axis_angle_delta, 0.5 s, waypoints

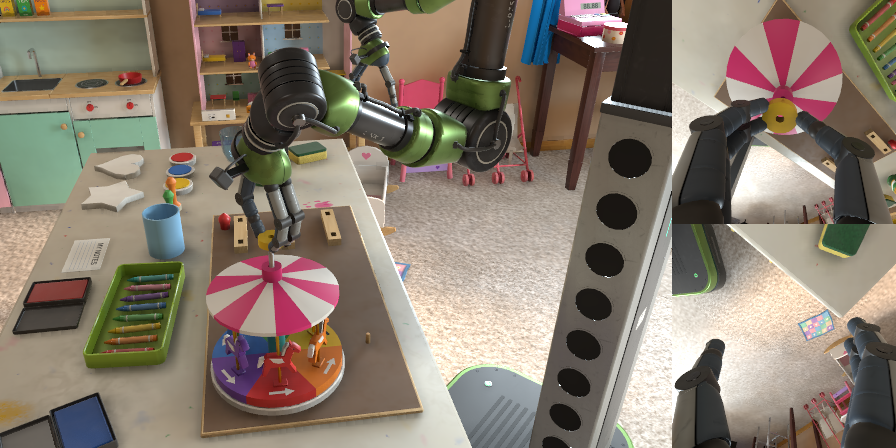R 650 -239 176, 2 0 -100, 100 0 2, 126, tips 0 -75 146, 12 74 147, -12 74 147. L 230 559 258, -3 0 -100, 100 -8 -3, 28, tips 0 21 145, 12 -24 147, -12 -25 147. Base. Camera -336 1076 707, 56 -66 -50, -76 -65 0

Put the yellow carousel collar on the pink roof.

right position: 0.0 0.0 0.0
left position: 0.0 0.3 -0.6; rotation: 0.57 0.78 0.27 0.3; gripper: 1.3; thumb: 0.0 -1.5 -0.6; index: 0.0 1.4 -0.4; middle: 0.0 1.4 -0.4
base: 0.0 0.0 0.0
